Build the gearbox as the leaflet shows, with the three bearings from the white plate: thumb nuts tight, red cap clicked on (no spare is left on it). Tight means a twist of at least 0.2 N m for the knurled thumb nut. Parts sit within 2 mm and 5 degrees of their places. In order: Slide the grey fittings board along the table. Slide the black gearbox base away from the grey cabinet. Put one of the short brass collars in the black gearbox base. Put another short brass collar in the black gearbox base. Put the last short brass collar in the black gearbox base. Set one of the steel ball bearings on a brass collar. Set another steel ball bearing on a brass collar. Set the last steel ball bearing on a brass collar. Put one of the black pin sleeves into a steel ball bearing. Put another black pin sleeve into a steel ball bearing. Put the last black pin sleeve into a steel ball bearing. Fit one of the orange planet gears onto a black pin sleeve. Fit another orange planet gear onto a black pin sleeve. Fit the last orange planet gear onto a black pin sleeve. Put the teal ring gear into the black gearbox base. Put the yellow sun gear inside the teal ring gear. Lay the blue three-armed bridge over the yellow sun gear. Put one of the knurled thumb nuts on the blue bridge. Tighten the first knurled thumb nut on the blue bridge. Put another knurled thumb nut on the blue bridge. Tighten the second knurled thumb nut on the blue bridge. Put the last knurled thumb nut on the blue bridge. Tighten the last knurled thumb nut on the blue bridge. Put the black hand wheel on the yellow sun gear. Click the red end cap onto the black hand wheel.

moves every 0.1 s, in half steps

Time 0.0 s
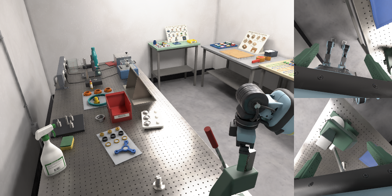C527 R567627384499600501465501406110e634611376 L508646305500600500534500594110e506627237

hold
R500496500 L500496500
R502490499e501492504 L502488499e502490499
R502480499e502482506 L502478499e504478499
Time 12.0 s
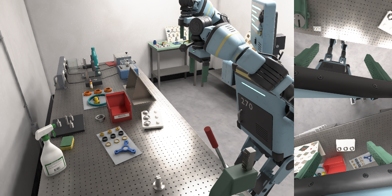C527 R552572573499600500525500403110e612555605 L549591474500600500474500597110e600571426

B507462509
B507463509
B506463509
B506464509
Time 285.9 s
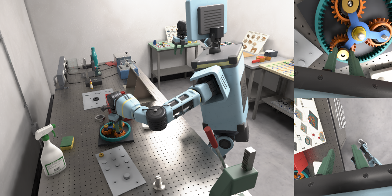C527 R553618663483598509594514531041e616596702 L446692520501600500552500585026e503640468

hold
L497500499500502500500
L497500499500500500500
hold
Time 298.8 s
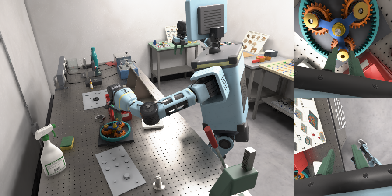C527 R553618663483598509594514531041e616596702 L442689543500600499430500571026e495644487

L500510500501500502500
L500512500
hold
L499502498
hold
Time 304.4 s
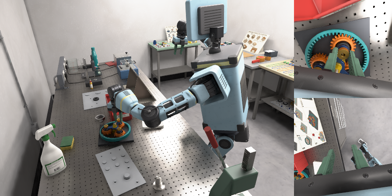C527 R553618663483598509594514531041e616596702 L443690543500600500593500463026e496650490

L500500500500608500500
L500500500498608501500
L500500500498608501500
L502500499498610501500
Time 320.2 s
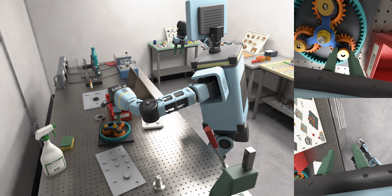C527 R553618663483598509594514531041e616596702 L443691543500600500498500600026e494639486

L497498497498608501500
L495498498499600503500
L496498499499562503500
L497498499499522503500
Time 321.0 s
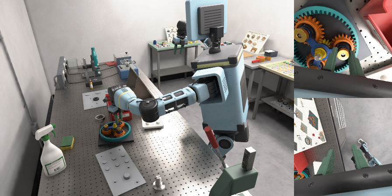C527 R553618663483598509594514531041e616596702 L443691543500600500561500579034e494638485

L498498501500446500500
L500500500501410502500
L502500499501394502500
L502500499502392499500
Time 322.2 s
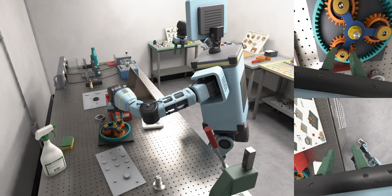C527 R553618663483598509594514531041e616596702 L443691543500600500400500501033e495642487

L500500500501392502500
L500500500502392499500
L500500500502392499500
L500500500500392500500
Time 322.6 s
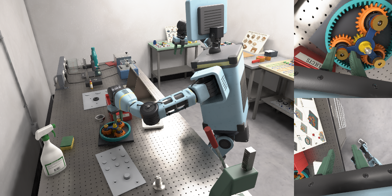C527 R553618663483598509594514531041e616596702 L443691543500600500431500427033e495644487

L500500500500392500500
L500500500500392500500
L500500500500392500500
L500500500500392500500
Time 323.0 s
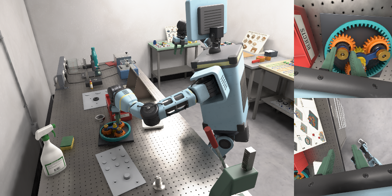C527 R553618663483598509594514531041e616596702 L443691543500600499506499400033e495646488

L500500500503392501500
L500500500503392501500
L501502497500392500500
L500500500499392498500
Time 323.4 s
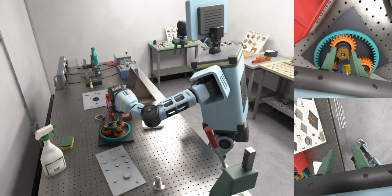C527 R553618663483598509594514531041e616596702 L443691543499600500577501437033e496648488

L500500500502392499500
L500500500500392500500
L500500500500392500500
L500500500500400500483
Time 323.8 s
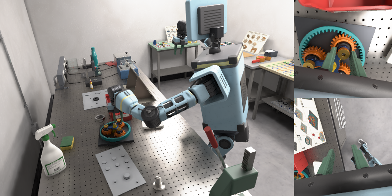C527 R553618663483598509594514531041e616596702 L443691543499600500599501514033e497651490

L500502500500444500500
L497500499501496502500
L497500499500550500500
L498500501500590500500
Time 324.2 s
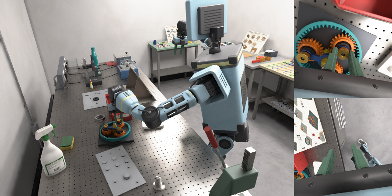C527 R553618663483598509594514531041e616596702 L443691543500600500598500522026e497651490

L498500501500606500500
L498500501500608500500
L498500501498608501500
L500500500498608501500
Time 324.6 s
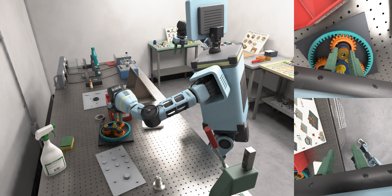C527 R553618663483598509594514531041e616596702 L443691543500600500583500445026e496648489

L500500500500608500500
L500500500500608500500
L502500499500608500500
L502500499498608501500
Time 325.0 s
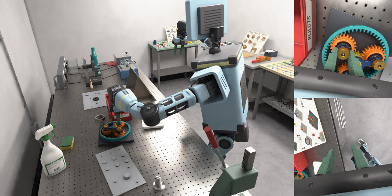C527 R553618663483598509594514531041e616596702 L442691543500600500517500401026e495646488

L501500497498610501500
L501500497498608501500
L501500497498608501500
L501500496498608501500
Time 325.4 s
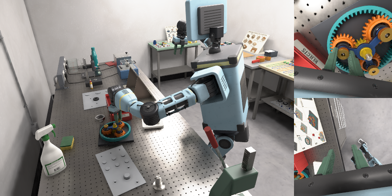C527 R553618663483598509594514531041e616596702 L443691544499600500439500421026e495644487

L501500496498608501500
L501500496496608501500
L500500494496608501500
L498500494498608501500
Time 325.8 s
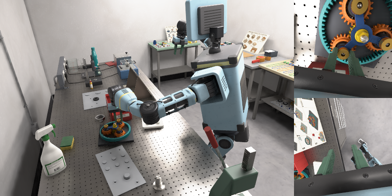C527 R553618663483598509594514531041e616596702 L443691544500600500400500491026e495642487

L498500494498608501500
L498500494498606501500
L496500495499606503500
L496500495497608503500
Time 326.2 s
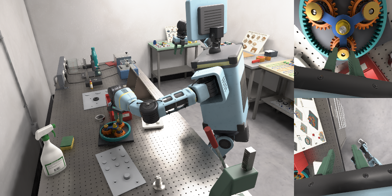C527 R553618663483598509594514531041e616596702 L443691544500600501425500567026e495640486

L496500495497608503500
L494500496499608503500
L494500496498608501500
L494500496498608501500
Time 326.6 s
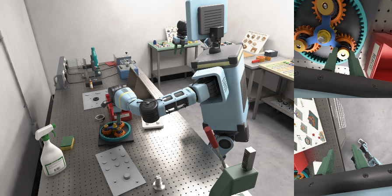C527 R553618663483598509594514531041e616596702 L443691543500600500498500600026e494639486

L495500498498608501500
L495500498498600501500
L495500498499562503500
hold
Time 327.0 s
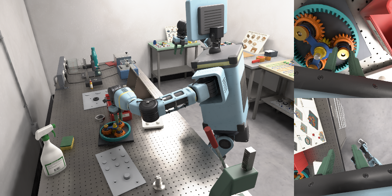C527 R553618663483598509594514531041e616596702 L443691543500600500561500579026e494638485

hold
hold
L500500500500500500500
hold
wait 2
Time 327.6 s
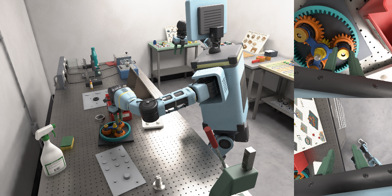C527 R553618663483598509594514531041e616596702 L443691543500600500563500578026e494638485

L497500499500494500510
L496498499499482503507
L496498501501446502500
L499500503502412499500
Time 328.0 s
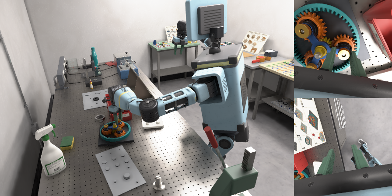C527 R553618663483598509594514531041e616596702 L443691543499600500546501589033e494638485

L500502500500396500500
L500500500500394500500
L500500500502394499500
L499500498502392499500
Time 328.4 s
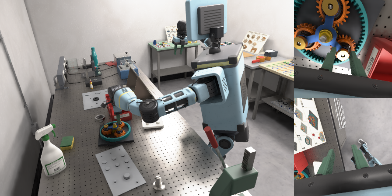C527 R553618663483598509594514531041e616596702 L443691543499600500469500595033e494640486

L500500500500392500500
L500500500500394500500
L500502500502394499500
L500500500503394501500
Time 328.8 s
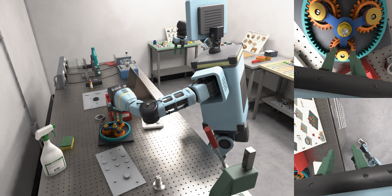C527 R553618663483598509594514531041e616596702 L443691543500600500410500543033e495641486

L500500500500394500500
L502500499500394500500
L501500502500392500500
L500500500502392499500
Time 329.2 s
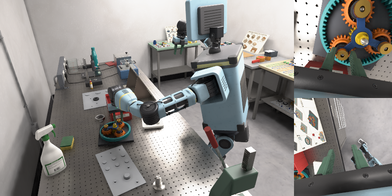C527 R553618663483598509594514531041e616596702 L443691543499600499407499464033e495643487

L500500500502394499500
L499500498500394500500
L500500500500394500500
L500500500500402500483
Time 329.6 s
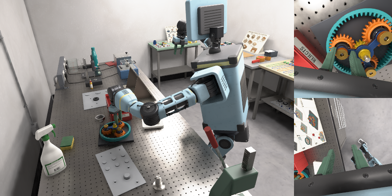C527 R553618663483598509594514531041e616596702 L443691543500600500462500408033e495645487

L500500500500444500500
L500502500500494500500
L499502498498546501500
L499502498498582501500
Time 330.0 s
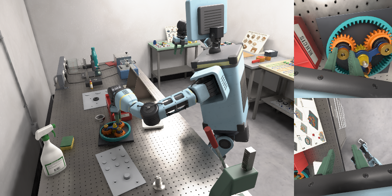C527 R553618663483598509594514531041e617596702 L443691543500600500471500404026e495645488

L499502498498598501500
L499502496498600501500
L499502496498600501500
L499502496498600501500
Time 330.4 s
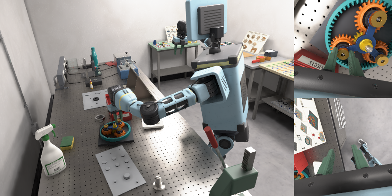C527 R553618663483598509594514531041e616596702 L443691543500600500414500450026e495643487

L499502496498600501500
L499502496499598503500
L499502496499598503500
L499502496498600501500
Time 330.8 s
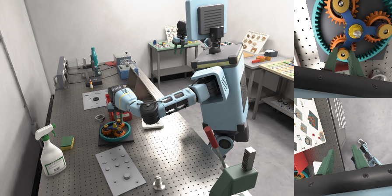C527 R553618663483598509594514531041e616596702 L443691543500600500402500522026e495641486

L497502497498600501500
L497500497498598501500
L497500497499598503500
L497500497499600503500
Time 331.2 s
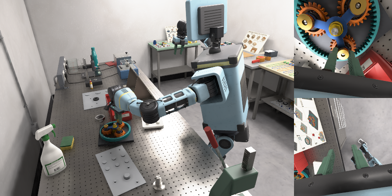C527 R553618663483598509594514531041e616596702 L443691543500600500444500583026e494640486

L497500497499600503500
L497500497498600501500
L497500497498600501500
L497500497498592501500
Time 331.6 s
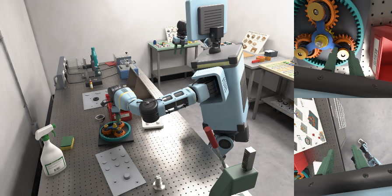C527 R553618663483598509594514531041e616596702 L443691543500600500516500599026e494639486

L499500498498560501500
hold
hold
hold
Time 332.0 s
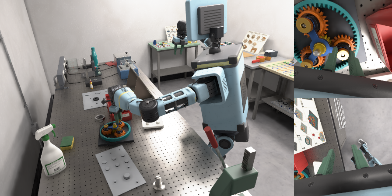C527 R553618663483598509594514531041e616596702 L443691543500600500541500591026e494638486

L499500498500512500500
L499500498500522500500
L499500496500526500500
L500500500500498500500
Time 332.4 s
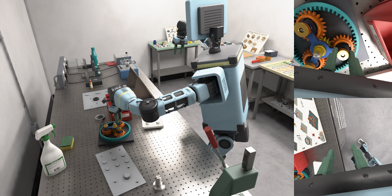C527 R553618663483598509594514531041e616596702 L443691543500600500552500585026e494638486

hold
hold
hold
hold
L500500500500510500500
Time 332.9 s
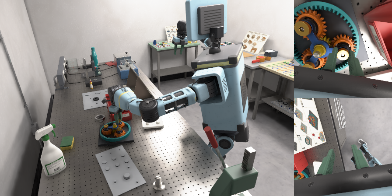C527 R553618663483598509594514531041e616596702 L443691543500600500548500588026e494638486

L500500500500522500500
L500500500500530500500
L500500500500530500500
L500500500500518500500
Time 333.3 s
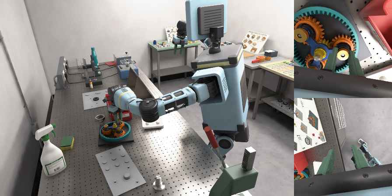C527 R553618663483598509594514531041e616596702 L443691543500600500563500578026e494638486

hold
hold
L500500500500502500510
L500500500500502500509
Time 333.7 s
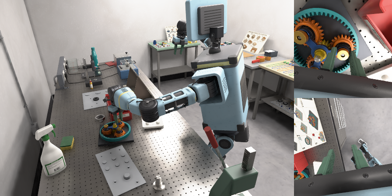C527 R553618663483598509594514531041e616596702 L443691543500600500565500576035e494638486

hold
hold
L499496498
L499474496
L497450492500496500500
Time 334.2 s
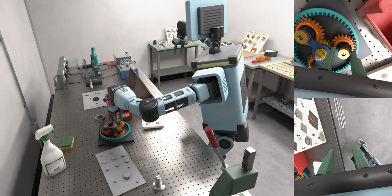C527 R553618663483598509594514531041e616596702 L443689543500600500565500576035e494637485

L493446481497476497500
L491454469495456493540
L487460462495446491540
L485464457497442491540
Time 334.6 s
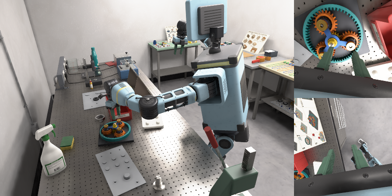C527 R553618663483598509594514531041e616596702 L441678537504600498542500591052e494633485

L487464456497442491500
L487464456498442488500
L485464459500442489500
L485466459500442489500
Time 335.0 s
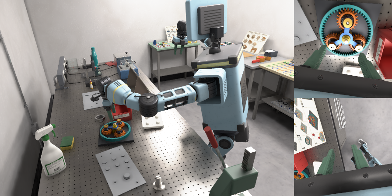C527 R553618663483598509594514531041e616596702 L437670527512599501498500600077e493629484

L485466459500442489500
L485466459500444489500e501476496
L483464459503444490500e502470493
L483464459504442492500
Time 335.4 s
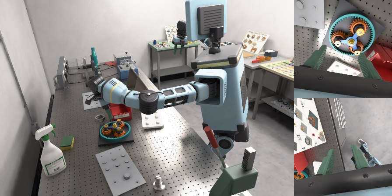C527 R553618663483598509594514531041e616596702 L434663518519598509455500589077e493624484

L483464459506442492500
L482466460507442491500
L480464462508444493500
L483466464506446494500
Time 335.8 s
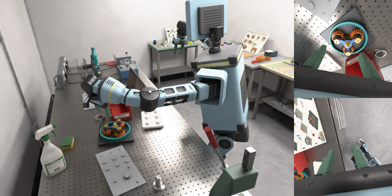C527 R553618663483598509594514531041e616596702 L430655509518596522421500561077e494620482

L486474471505458496500
L491482480504470499500
L494490489502484499500
hold
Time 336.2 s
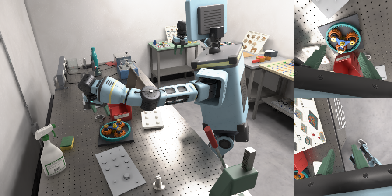C527 R553618663483598509594514531041e616596702 L428650505513595529409501540077e495618481

hold
hold
hold
B501497497
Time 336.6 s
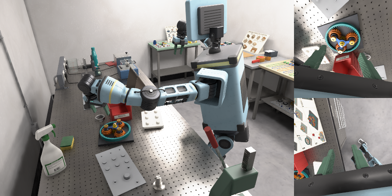C527 R553618663483598509594514531041e616596702 L428650505513595529409501541077e494618481

B504491491
B507484484
B509478479
B511473474
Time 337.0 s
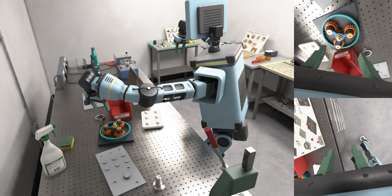C527 R558618671483598510595514527041e623596708 L426651519515595528410501545077e492618492

B513469470
B514467468
B514466467
B514465466
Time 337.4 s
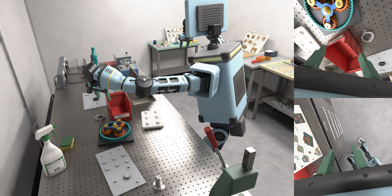C527 R570618691484598511597514518041e638596721 L424650552517595527415501553077e487618519

B513466467
B512469470
B511474474
B509478478
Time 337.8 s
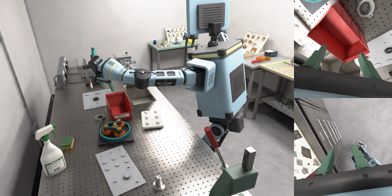C527 R584618709485598513599514508041e654596732 L426650584520595525421501561077e485618545

B507484483
B505490490
B503495495
B508496491
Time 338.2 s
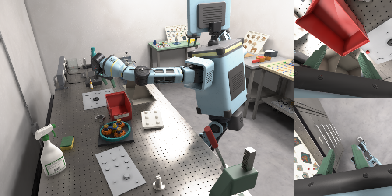C527 R589618716486598513599514505041e661596736 L427650597521595524423501564077e484618556

B520492477
B534485462
B545479450
B550476445
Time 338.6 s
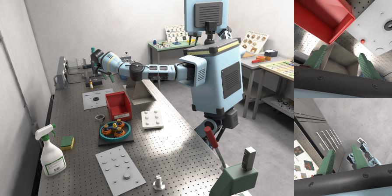C527 R595618730487598515599514495041e668596744 L421650628523595522430500571077e474618582

B549476445
B543480451
B533485463
B519491478
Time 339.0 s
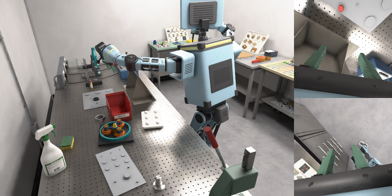C527 R606618753489598516597514480041e681596754 L419650678526595518441501581077e465618623

hold
hold
hold
hold
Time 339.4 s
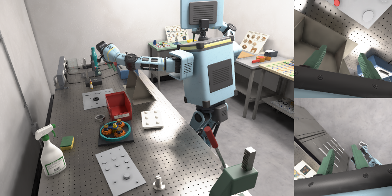C527 R608617752490598517597514479041e682596754 L419650680526595518442500581077e465618626

hold
hold
hold
hold
